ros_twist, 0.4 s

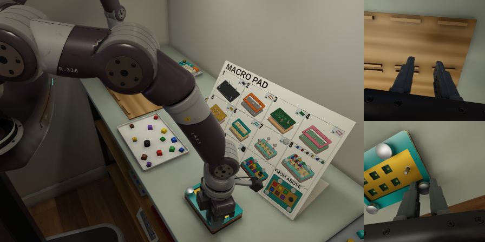R 499 -315 45, -1 0 -100, 1 -100 0, 21. L 365 441 120, -1 -1 -100, -15 99 0, 36. Base. Camera 321 -674 683, 20 75 -63, 96 -27 -1

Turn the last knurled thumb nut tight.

right_twist: {linear: {x: 0.000, y: -0.001, z: 0.000}, angular: {x: 0.02, y: -0.01, z: 1.87}}
right_gripper: {position: 0.032}
left_twist: {linear: {x: 0.000, y: 0.000, z: 0.000}, angular: {x: 0.00, y: 0.00, z: 0.00}}
left_gripper: {position: 0.036}
cmd_vel: {linear: {x: 0.000, y: 0.000}, angular: {z: 0.000}}
